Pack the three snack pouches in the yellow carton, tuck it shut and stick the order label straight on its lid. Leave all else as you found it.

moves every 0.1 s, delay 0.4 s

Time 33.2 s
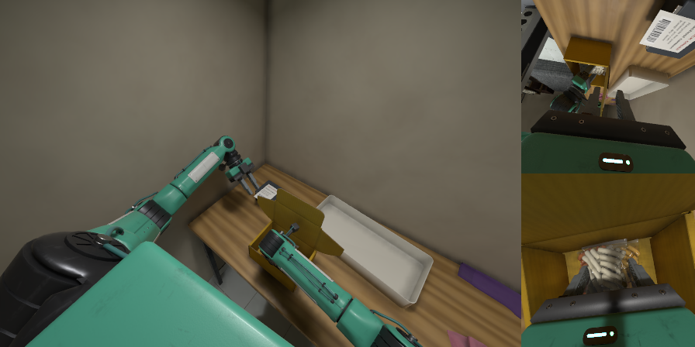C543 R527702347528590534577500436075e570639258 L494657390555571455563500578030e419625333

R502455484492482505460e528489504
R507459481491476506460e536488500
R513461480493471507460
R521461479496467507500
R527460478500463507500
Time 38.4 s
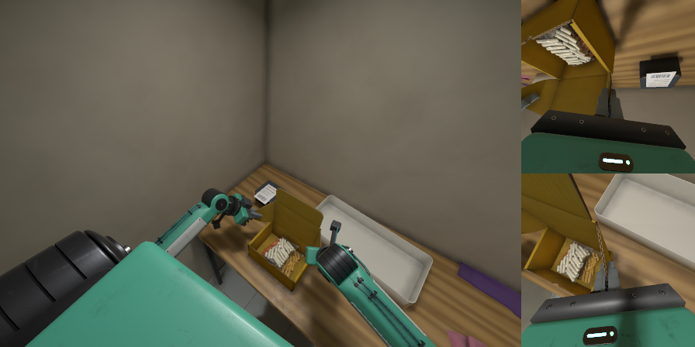C543 R550668330511584552598499481002e603642231 L499669368564571528460500592003e405646285

R490503500504515497500 L506502490505486495500
R491506496508509494500 L503504490509491492500
R491508493511504491500 L500506490512496490500
R491510492513501489500e500503491 L498509490514499488500
R491511492514500488500e502502492 L497511490516501488500
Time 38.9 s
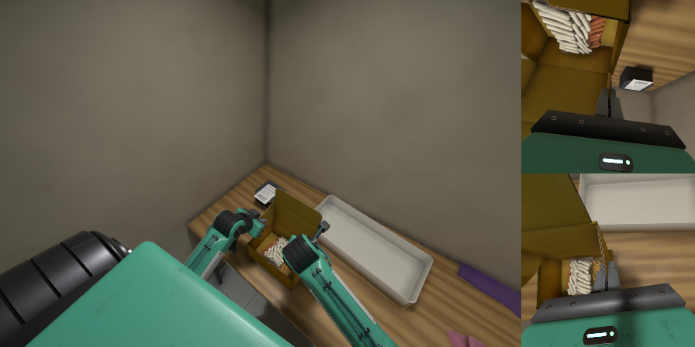C543 R544668332535583545579500439002e581648238 L503670362547569555424500564002e425656261

R492513492515499487500 L498513491516501488500
R493514493514499487500 L499513492516501488500
R494513494513498488500 L499513493514501489500
R495512495512498489500 L499512494513502491500
R496509496509499492500 L501509495509502494500
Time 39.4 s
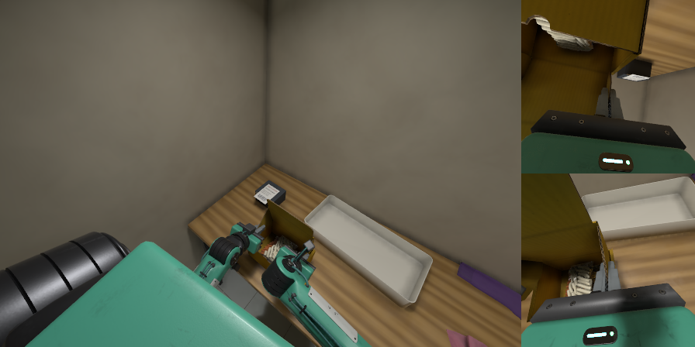C543 R540673329551564558574502433002e578650235 L502675359553545572419501559003e424653242

R497506498505499495523 L501506496506501497500
R498503499
hold
hold
hold
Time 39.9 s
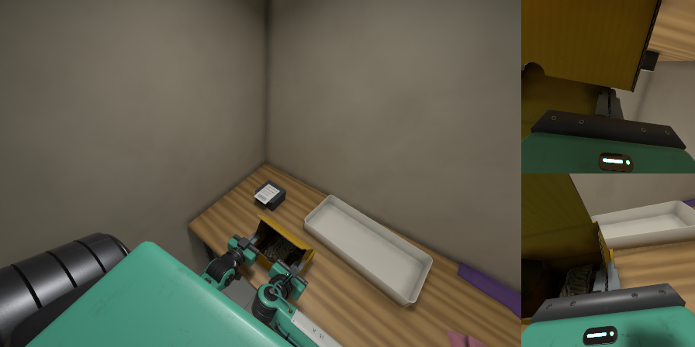C543 R539678327560540569575502434004e578652232 L500680357559518579419503559003e415650240

hold
R494496492
R487491484e496502497
R481486476e495503495 L500499498501500500500
R482483473500499499500
